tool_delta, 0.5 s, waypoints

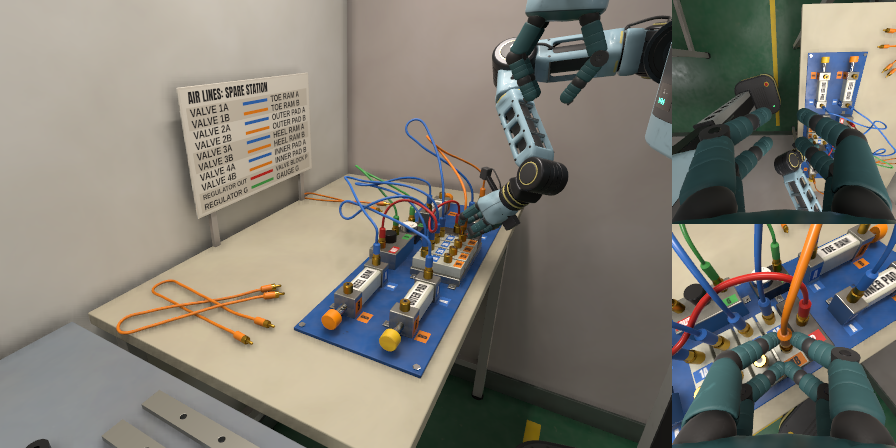R 308 402 882, -37 73 57, 87 5 50, 8, tips 18 -11 131, 19 13 131, -19 6 130, -19 -4 130. L 269 58 541, 0 100 0, -85 0 53, 26, tips 18 21 131, 19 -21 131, -19 -21 131, -19 21 131. Base. Camera 495, -1 40 92, 100 2 0

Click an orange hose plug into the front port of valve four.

R498501502500500500492t500524487i502465477m500469477r500531477 L500500500i500499500m500500500r500500500 B500500500
